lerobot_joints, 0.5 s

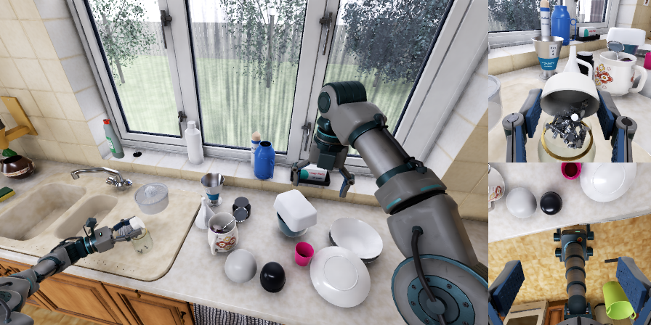R joints 135 -11 -126 29 148 -109 36, 522 25 465, 0 0 -100, 0 -100 0, 96. L joints 65 89 -104 62 33 70 -126, 445 630 137, 83 -55 -3, -55 -83 0, 58. Torso joints 425. Base. Camera 75 41 832, 76 30 -58, 37 -93 0
{"right_j1.pos": 134.7, "right_j2.pos": -11.4, "right_j3.pos": -126.4, "right_j4.pos": 29.2, "right_j5.pos": 148.3, "right_j6.pos": -109.2, "right_j7.pos": 36.2, "right_grip.pos": 100, "left_j1.pos": 65.2, "left_j2.pos": 89.0, "left_j3.pos": -103.5, "left_j4.pos": 62.1, "left_j5.pos": 32.6, "left_j6.pos": 70.1, "left_j7.pos": -126.3, "left_grip.pos": 61, "t1.pos": 425.0, "forward.pos": 0.0, "left.pos": 0.0, "turn_left.pos": 0.0}

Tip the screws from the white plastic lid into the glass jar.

{"right_j1.pos": 134.8, "right_j2.pos": -11.3, "right_j3.pos": -126.4, "right_j4.pos": 29.4, "right_j5.pos": 148.3, "right_j6.pos": -109.1, "right_j7.pos": 36.3, "right_grip.pos": 100, "left_j1.pos": 59.1, "left_j2.pos": 86.0, "left_j3.pos": -105.9, "left_j4.pos": 60.7, "left_j5.pos": 49.8, "left_j6.pos": 78.0, "left_j7.pos": -136.3, "left_grip.pos": 50, "t1.pos": 425.0, "forward.pos": 0.0, "left.pos": -0.2, "turn_left.pos": 0.0}
